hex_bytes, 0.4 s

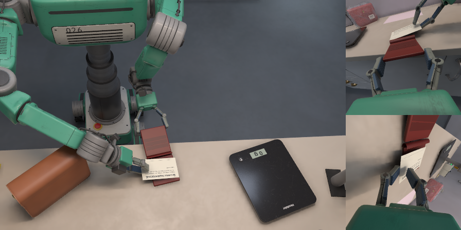R -17 1123 502, 68 73 3, 73 -69 3, 17. L 11 1134 665, 25 24 -94, -97 0 -25, 89. Base. Camera 2060, 6 84 54, 100 -8 0

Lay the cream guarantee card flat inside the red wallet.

7F07FC7DB800800800DA780280A7FE800800800424800800800
